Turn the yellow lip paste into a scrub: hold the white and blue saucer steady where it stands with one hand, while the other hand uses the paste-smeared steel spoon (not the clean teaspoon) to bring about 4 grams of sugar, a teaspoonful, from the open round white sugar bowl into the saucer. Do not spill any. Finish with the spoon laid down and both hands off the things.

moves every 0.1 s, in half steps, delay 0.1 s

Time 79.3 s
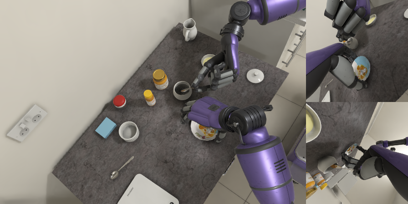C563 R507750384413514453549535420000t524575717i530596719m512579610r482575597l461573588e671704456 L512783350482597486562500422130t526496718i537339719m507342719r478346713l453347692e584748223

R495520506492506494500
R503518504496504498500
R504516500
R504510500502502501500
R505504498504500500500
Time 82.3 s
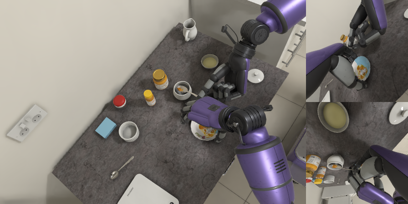C563 R512767378415514449530592475000t524575717i530596719m512579610r482575597l461573588e671688464 L512783350482597486562500422130t526496717i537339720m507341719r478346713l453347692e584748223

R516502486519498520500e480436481
R513498486512502512500e475428465
R508494493510504507500e476448462
R505492498508504502500e485480472
Re493514488
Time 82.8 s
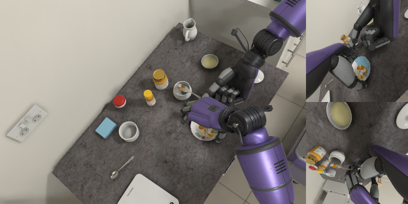C563 R514767376414504448510599491000t524575717i530596719m512579610r482575597l461573588e667666460 L512783350483598486562500422130t526496717i537339720m507342719r478346713l453347692e585748223

hold
hold
hold
hold
hold
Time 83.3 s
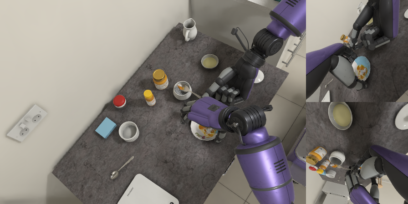C563 R514767377414506449512599492000t524575717i530596719m512579610r482575597l461573588e666661458 L512783350483597486562500422130t526496717i537339720m507342719r478346713l453347692e585748223

hold
hold
R514496494496502498500
R526494493498500499500
R537492492498496499500
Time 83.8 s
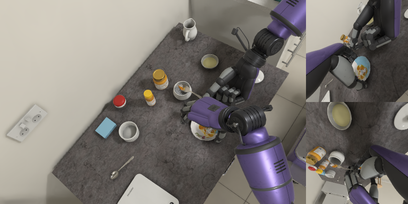C563 R516767376415506448512599492000t524575717i530596719m512579610r482575597l461573588e666661458 L512783350483597486562500422130t526496717i537339720m507342719r478346713l453347692e585748223

R545490491498494499500
R554494491500490500500 Lt502491501i499505500
R558492486499488502500e533564565
R562494481502484501500e539572570
R565492481500482500500e541578571
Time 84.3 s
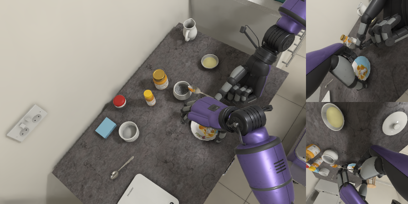C563 R529766374420506441512599495000t524575717i530596719m512579610r482575597l461573588e671657466 L512783350482597486562500422130t527496718i537339719m507342719r478346713l453347692e584748223

R570490481500478500500e545588573
R572494475502474501500e547604572
R558498468502474501500e538614554 Lt499491500
R543502458502474501500e526614533
R524502447500476500500e508604506
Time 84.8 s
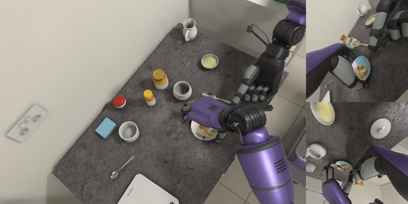C563 R547766368432510427515599499000t524575717i530596719m512579610r482575597l461573588e679664479 L513783350482597486562500422130t527496718i537339719m507341719r478346713l453347692e584748223

R509502440500480500500e493592483
R500504440501482498500e487590472
R494506444502484496500e483580463
R491510455504482495500e476572453
R488508465506480496500e473570447
